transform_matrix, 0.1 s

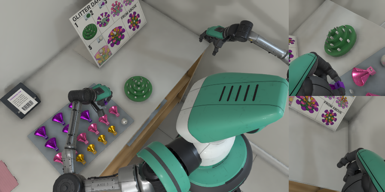R 387 -332 1033, -1 -1 -100, 100 -1 -1, 52, tips 15 1 125, 15 92 126, 6 43 74, -10 40 66, -22 39 59. L 477 178 874, 1 0 -100, -17 99 0, 1, tips 15 -36 124, 16 -60 125, 6 -44 65, -9 -41 58, -21 -41 52. Camera 27 384 1938, 31 -32 -89, -59 -80 8
right matrix: 0.007 1.000 -0.009 0.387 1.000 -0.007 -0.007 -0.332 -0.007 -0.009 -1.000 1.033; gripper: 0.052; thumb: 0.015 0.001 0.125; index: 0.015 0.092 0.126; middle: 0.006 0.043 0.074; ring: -0.010 0.040 0.066; little: -0.022 0.039 0.059
left matrix: -0.985 -0.172 0.005 0.477 -0.172 0.985 0.002 0.178 -0.005 0.001 -1.000 0.874; gripper: 0.001; thumb: 0.015 -0.036 0.124; index: 0.016 -0.060 0.125; middle: 0.006 -0.044 0.065; ring: -0.009 -0.041 0.058; little: -0.021 -0.041 0.052

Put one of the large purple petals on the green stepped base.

right matrix: 0.007 1.000 -0.010 0.388 1.000 -0.007 -0.007 -0.331 -0.007 -0.010 -1.000 1.032; thumb: 0.015 0.001 0.124; middle: 0.006 0.043 0.075; little: -0.021 0.039 0.060
left matrix: -0.990 -0.137 0.014 0.485 -0.137 0.991 0.005 0.152 -0.014 0.003 -1.000 0.898; gripper: 0.000; thumb: 0.016 -0.047 0.121; index: 0.017 -0.052 0.122; middle: 0.006 -0.044 0.064; ring: -0.010 -0.042 0.057; little: -0.021 -0.041 0.051
